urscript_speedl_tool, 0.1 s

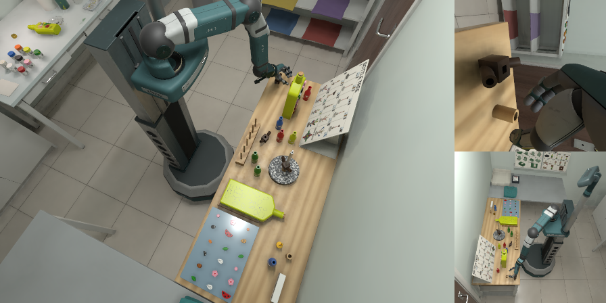R 278 1094 913, 68 69 -23, 32 1 95, 39, tips 14 20 124, 21 74 125, 4 74 125. Base. Camera 1163, -5 91 40, 100 6 0

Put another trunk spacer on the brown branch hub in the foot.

speedl(in_tool([0.005, 0.041, 0.014, 0.00, 0.00, 0.00]), a=5)
rq_move(150)
set_thumb([0.000, 0.000, 0.000])
set_index([0.000, 0.000, 0.000])
set_middle([0.000, 0.000, 0.000])
set_base([0.000, 0.000, 0.00])
